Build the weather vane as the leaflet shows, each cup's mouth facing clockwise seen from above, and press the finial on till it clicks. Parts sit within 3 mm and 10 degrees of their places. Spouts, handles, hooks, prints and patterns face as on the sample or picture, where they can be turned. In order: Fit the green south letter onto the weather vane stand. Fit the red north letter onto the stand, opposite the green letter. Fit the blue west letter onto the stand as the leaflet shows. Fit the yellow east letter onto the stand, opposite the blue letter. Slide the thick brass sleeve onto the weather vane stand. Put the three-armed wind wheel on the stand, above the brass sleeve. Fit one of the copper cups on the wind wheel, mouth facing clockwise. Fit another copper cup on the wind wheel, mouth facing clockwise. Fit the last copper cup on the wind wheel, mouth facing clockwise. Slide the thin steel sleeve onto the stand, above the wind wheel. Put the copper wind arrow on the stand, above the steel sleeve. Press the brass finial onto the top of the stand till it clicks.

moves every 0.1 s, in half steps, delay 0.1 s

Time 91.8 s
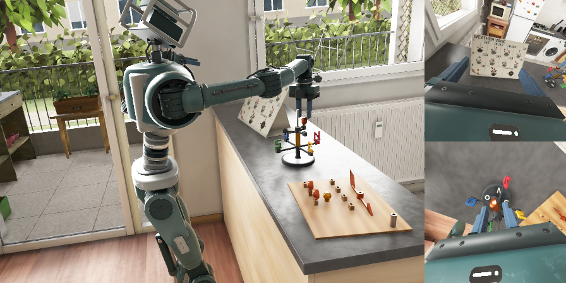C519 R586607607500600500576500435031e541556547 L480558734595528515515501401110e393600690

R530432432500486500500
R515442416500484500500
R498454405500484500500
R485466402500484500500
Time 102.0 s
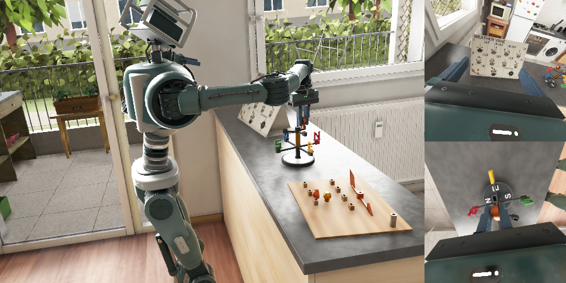C519 R580611590500600501406500467017e543558525 L480558734595528515515501401110e393600690

R505504480
R505506483
R501508493
R500512500
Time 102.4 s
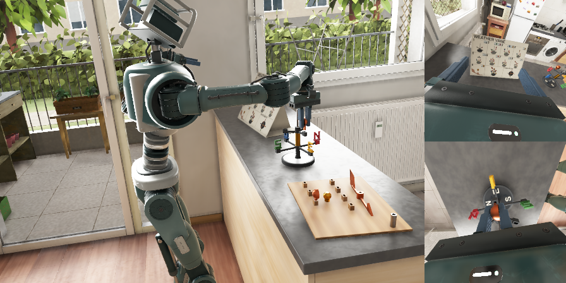C519 R581611587500600501406500467017e543558522 L480558734595528515515501401110e393600690

R500512500
R500514500
R500514500
R500514500
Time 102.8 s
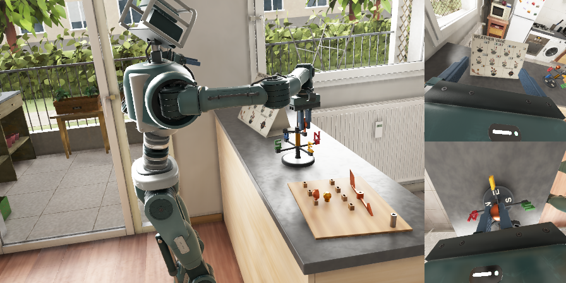C519 R581614587500600501406500467017e543559522 L480558734595528515515501401110e393600690

R500510500
R500506500
hold
hold
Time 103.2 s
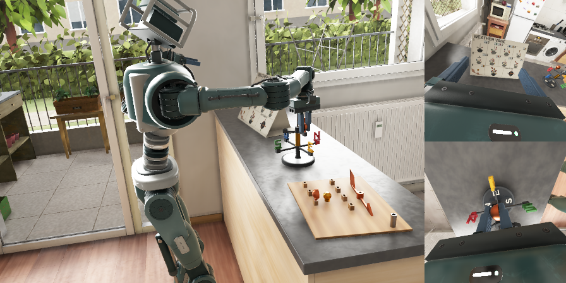C519 R581616587500600501406500467017e543561522 L480558734595528515515501401110e393600690

R500500500500500500514
hold
hold
hold
